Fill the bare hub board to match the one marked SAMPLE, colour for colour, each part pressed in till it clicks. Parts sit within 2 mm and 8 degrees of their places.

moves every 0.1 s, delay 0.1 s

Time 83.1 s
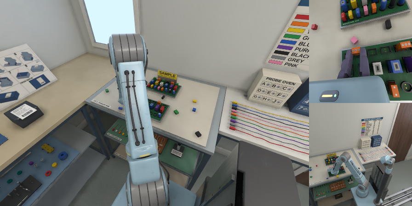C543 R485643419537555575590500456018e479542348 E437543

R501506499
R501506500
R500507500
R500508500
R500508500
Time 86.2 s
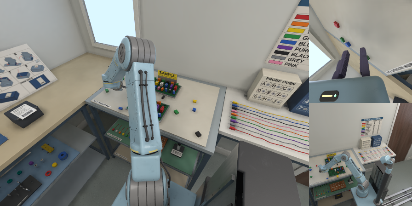C543 R443639433500578563484562423028e485546354 E437543

R449508517488530539500e499531528
R450509517486530536500e497534528
R453509516485529533500
R465509512487522525500
R478508507491514516500
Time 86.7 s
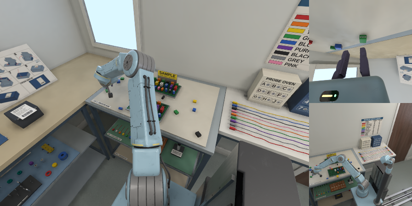C543 R416644442477584550418511444028e484564368 E437543

R490505503496507507500
R497502501499502502500
hold
hold
hold
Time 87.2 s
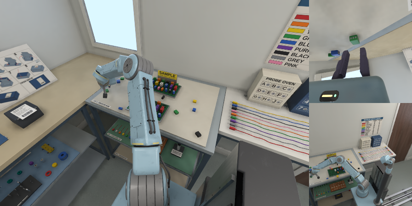C543 R413646443473584547413500451028e483569372 E437543

R500506502
R501513504
R500515503500499500500
R500513501
R500512500
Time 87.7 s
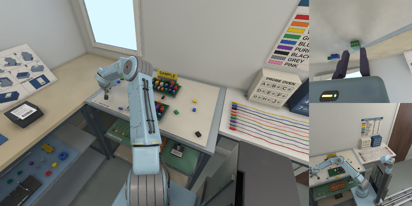C543 R413651444473584547413500450028e482571373 E437543

R500511500500500500472
R500506500
R501501500
hold
hold
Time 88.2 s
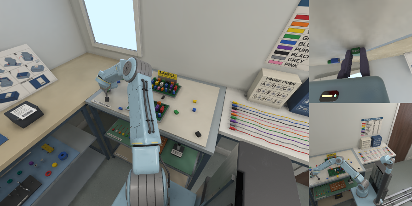C543 R413655445473584547413500450019e482573374 E437543

R500500500
hold
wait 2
R500488500
R501477499501499499500
R507478497503495495500
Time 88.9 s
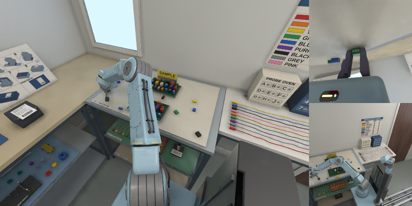C543 R413653444473584547413500450018e482572374 E437543

R514489495506490490500e507487492
R526492492511482480500e507479487
R536491488514475471500
R542490486515470465500
R544492486514469462500
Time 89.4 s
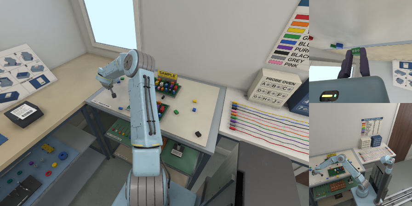C543 R424645441484582554434531432018e485561367 E437543

R545493485512469459500
R545494484509471458500
R545495485506472458500e493481479
R546495485504472456500e493484481
R546496485502474455500e491487483
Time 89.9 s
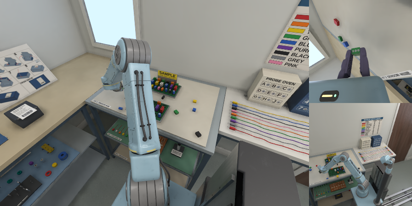C543 R448641433508574567517565426018e482547354 E437543

R544497486500476455500e488490486
R543498486497479456500e488493489
R540500487496482459500
R530502490496486469500
R520504493496491479500
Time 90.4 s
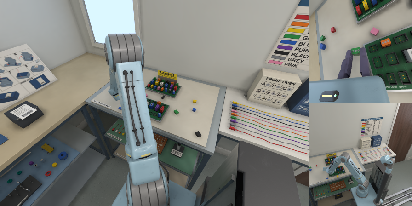C543 R472639425532559574584519449018e477542347 E437543

R509508497498497490500
R502512500
R500509500
R500503500
hold
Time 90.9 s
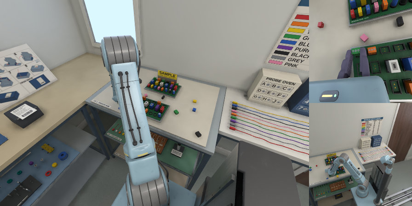C543 R477643423537555575590500456018e474544348 E437543

hold
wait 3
R500503500
R500507501
R500508501
R500506500
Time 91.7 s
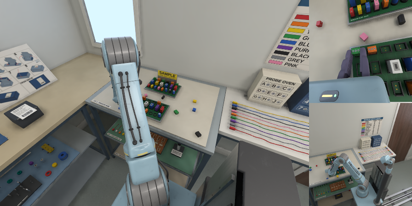C543 R477645423537555575590500456018e474545350 E437543

R500506500
R500507500
R500508500
R500508500
R500509500
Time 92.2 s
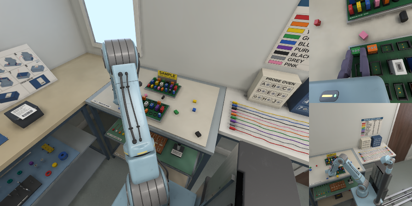C543 R477647424537554576590501456018e473547352 E437543

hold
R500508500499499500500
hold
hold
R500504500
R500502500498500500510
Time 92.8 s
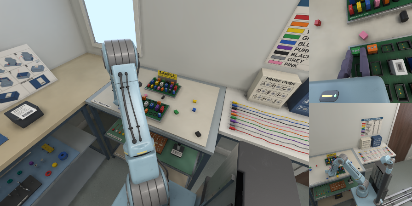C543 R477647424537553576590501456018e472547352 E437543

R500501500498500500506
R500500500499499500500
hold
hold
hold
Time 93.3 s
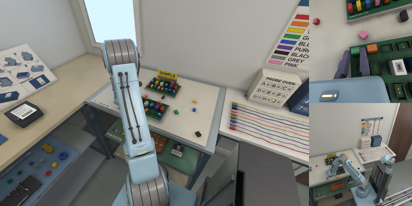C543 R477648423537555575590500456025e473547352 E437543

R501497500
R502491499
R502479499
R501470499500501501500
R500477497502504505500
R499489493504508512508
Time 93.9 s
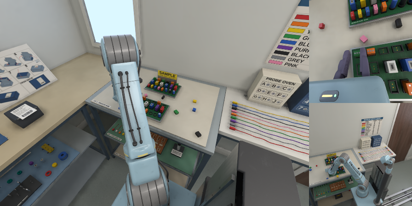C543 R478640423537555575590501456025e475542346 E437543

R499498488507516522500
R498500483510523531500
R498501480512528536500e517494495
R497502479512530537500
R498502479512531537500
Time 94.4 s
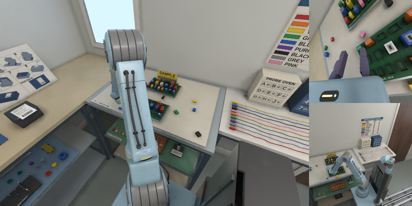C543 R477637416536560572561544434033e480537342 E437543

R497503479512531537500
R498504479511532536500
R497504479511533535500
R497505478511534534500
R497505478511535535500
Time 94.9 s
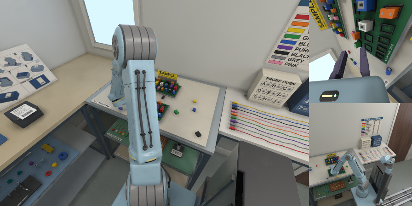C543 R475639404533568566476573436033e487535339 E437543

R498505479510535534500e513498498
R498506479510536533500e513499500
R498507479510537532500e511500500
R497508479509537531500
R497508479509537530500
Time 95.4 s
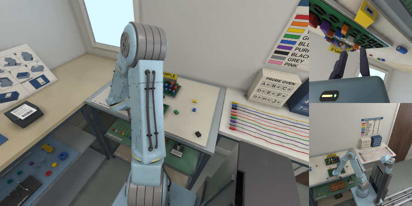C543 R474642392530575559411544491033e493534337 E437543

R498508481508535528500
R498507486506526520500
R499506491504517512500
R499504496501508506500
hold
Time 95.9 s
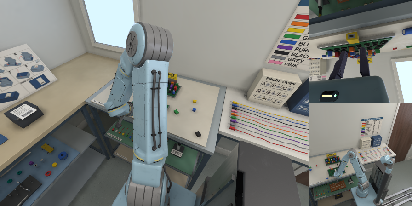C543 R473645384528579554410502544033e496534339 E437543

hold
R500501500500500500500
hold
hold
hold
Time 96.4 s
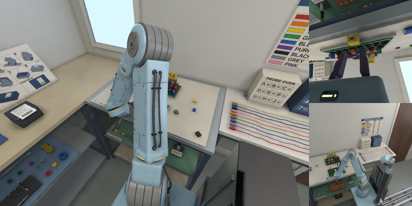C543 R473646383528580553412500547033e496535339 E437543

R500509500500499500500
R500518501500498500500
R500520501
R500516500500500500467
R501509499
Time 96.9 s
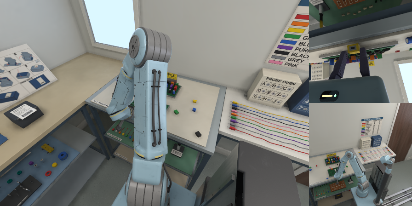C543 R473653384527580553411500545033e496539345 E437543

hold
R501500499
R501500500
hold
hold
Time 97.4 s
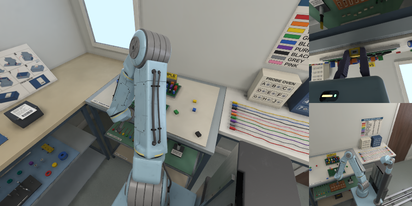C543 R473654383527580553411500545024e496540347 E437543

R500488500
R500477501499499499500e504484477
R500478502496497495500
R500487506491493491500
R501493508487490487500e488495493
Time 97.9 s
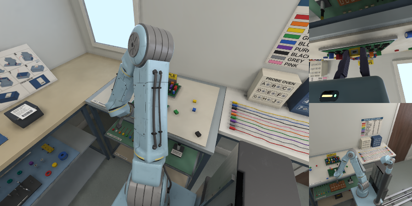C543 R473647384529581551410506542024e496536340 E437543

R502494509484488484500e486498498
R501494510483488484500
R502495511481487484500
R502495511480487485500
R502496511479486486500
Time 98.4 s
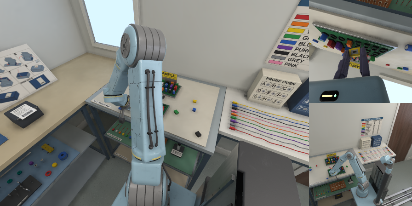C543 R474643389543584533410541514024e491536341 E437543

R502496510478486486500
R503496511477486487500
R502496512475485489500
R503496512473485490500e496517520
R502497512473485491500e494519521
